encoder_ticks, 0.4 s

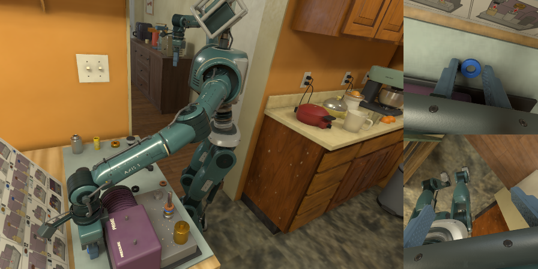R joints -1 123 35 136 -44 86 -125, 252 -243 346, 0 0 -100, 0 -100 0, 110. L joints 65 76 -91 47 103 -68 -1, 369 683 22, 0 0 -100, 50 -87 0, 35. Torso joints 465. Base. Camera 157 1067 604, -8 -88 -47, -99 1 13
2039,3449,2447,3595,1546,3028,629,110,2790,2908,1016,2587,3220,1277,2038,35,465,0,0,2048

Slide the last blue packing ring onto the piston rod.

2040,3449,2447,3595,1546,3028,629,110,2795,2912,1017,2593,3215,1272,2041,22,465,0,0,2048
